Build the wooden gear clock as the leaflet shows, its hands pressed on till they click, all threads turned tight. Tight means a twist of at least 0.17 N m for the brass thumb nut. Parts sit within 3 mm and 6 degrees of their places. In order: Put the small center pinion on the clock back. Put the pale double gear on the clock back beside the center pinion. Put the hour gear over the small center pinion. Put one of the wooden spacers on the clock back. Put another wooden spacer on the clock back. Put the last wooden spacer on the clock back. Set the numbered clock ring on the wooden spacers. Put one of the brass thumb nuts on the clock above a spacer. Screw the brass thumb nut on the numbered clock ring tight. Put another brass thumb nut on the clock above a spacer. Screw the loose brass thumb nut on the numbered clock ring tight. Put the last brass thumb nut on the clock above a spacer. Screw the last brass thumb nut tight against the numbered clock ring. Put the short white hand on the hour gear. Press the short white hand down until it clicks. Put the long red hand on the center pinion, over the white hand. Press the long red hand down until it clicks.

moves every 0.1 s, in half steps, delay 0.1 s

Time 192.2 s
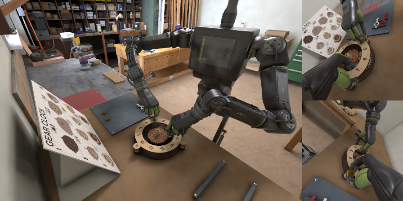C533 R503614391500600500565500424018t516532624i523564625m506565624r491540564l479539558e476547480 L533616362497600499600502494026t515473624i523433625m506432625r490457556l478458551e630592355

Rr500500497
R503498500500502500500t501512497i499494499r500500497l500500498
Rr500500497l500500498
Rt501513496l500500498
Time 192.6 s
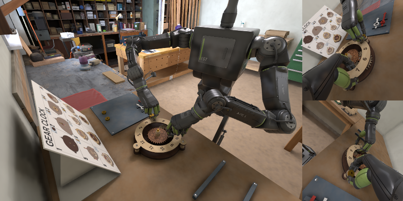C533 R503614391500600500564500423017t516531624i524563625m506564625r491540560l479540555e476547480 L533616362497600499600502494026t515473624i523433625m506432625r490457556l478458551e630592355

R503496500500502500500t501518494i499492498m499491497r499501498l500501498
R503498500500516500500t502522492i498490497m499489496r499501498l500501498
R503498500500530500500t502523492
R503498500500538500500i498490497m500489496r500501499
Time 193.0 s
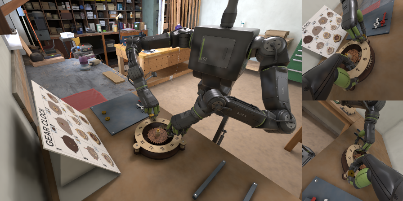C533 R503614391500600500558500418016t515532624i523563625m506564625r490541557l479541552e476546482 L532616362497600499600502494026t515473624i523433625m506432625r490457556l478458551e630592355

R503498500501540502500l500501499e497478510
R503498500501540502500t503523491r500501499
R503498500500540500500
R503498500500540500500
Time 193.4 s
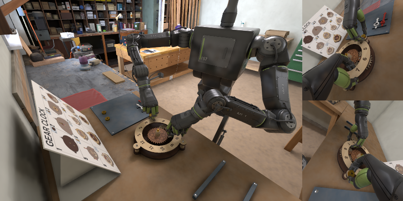C533 R503613391500600500532500405016t514532624i523563625m506564625r490542556l478542551e476543483 L532616362497600499600503494026t515473624i523433625m506432625r490457556l478458551e630592356

R503498500500538500500t505523491m499488495r500501499
R503498500500530500500
R500498500500520500500
R500498500500514500500
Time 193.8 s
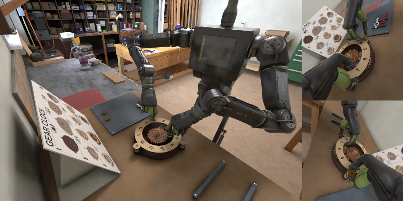C533 R503613391500600500509500400016t514532624i523563625m506564625r490543556l478542551e476544484 L532616362497600499600503494026t515473624i523433625m506432625r490457556l478458551e630592356

R500498500500514500500
R503498500500500500500
hold
hold
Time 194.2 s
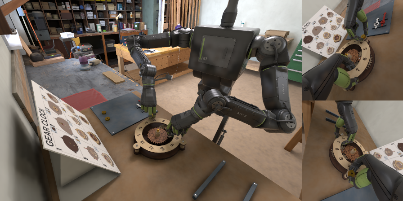C533 R503613391501600500505500400016t514532624i523563625m505564625r490543556l478542551e476545484 L532616362497600499600503494026t515473624i523433625m506432625r490457556l478458551e630592356

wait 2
Rt505521493
Rt502510497i499496499m500495498
Rt500499500i500501500m500501500
Rt500498500i500503500m500503500
R501498502t500496500i500504500m500504500
Rt501494500i500506500m500505500r500498502l500499501
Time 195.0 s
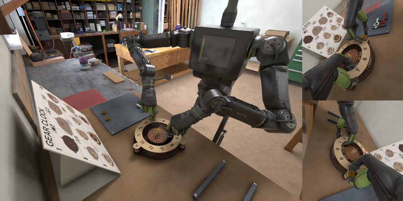C533 R503613391501600500505500400021t514530624i523565625m505566625r490543556l478542551e476545484 L532616362497600499600503494026t515473624i523433625m506432625r490457556l478458551e630592355

Ri500504500m500503500r500498506l501498505
Rm501501500r500499505l500499503
Rr500500503l501498503
R503498500500486500500r500500502l501498503
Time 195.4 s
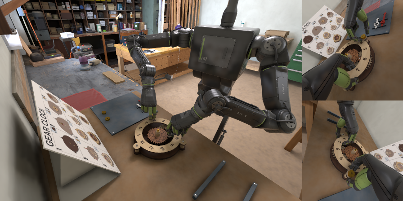C533 R503613391501600500505500400030t515524624i523570625m506570625r490541561l478540555e476545484 L532616362497600499600502494026t515473624i523433625m506432625r490457556l478458551e630592356

R501498502500466500500r500500502
R501498502500456500500r500500502l500500502
R501498502500454500500r500500502
R502496499498466501500r500500502l500500501
